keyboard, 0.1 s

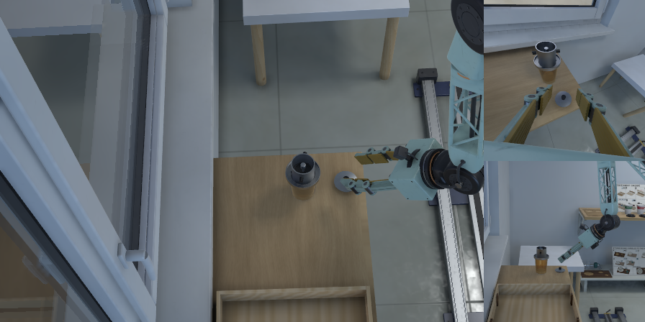R 162 1774 893, -63 70 35, 50 1 87, 66. Camera 1870, -6 88 46, 100 7 0

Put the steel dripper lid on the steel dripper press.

> d1 f1
